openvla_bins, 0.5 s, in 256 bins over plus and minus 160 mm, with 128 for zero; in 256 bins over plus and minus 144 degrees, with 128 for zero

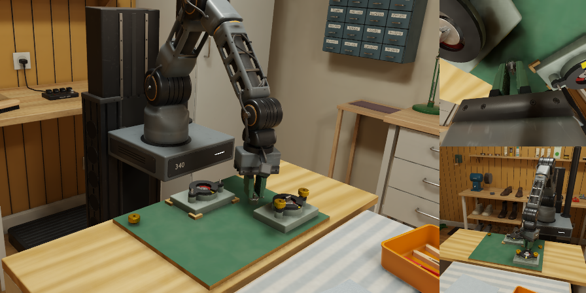R 81 103 1037, -7 94 33, -96 2 -26, 16. Base. Camera 482, 6 -94 -33

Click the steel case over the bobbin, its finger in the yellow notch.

127 130 128 128 128 128 0 128 128 128
